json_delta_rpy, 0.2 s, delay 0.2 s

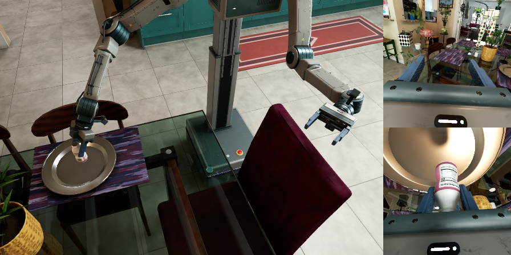R 381 -872 133, 21 -44 -87, 90 43 0, 45. L 778 -54 385, 44 -90 0, -90 -44 0, 85. Camera 1211 -626 1058, -64 20 -74, 30 95 -1

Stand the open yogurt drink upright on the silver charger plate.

{"right": {"position": {"x": -1.9, "y": -3.8, "z": -5.4}, "grip": 0.38}}
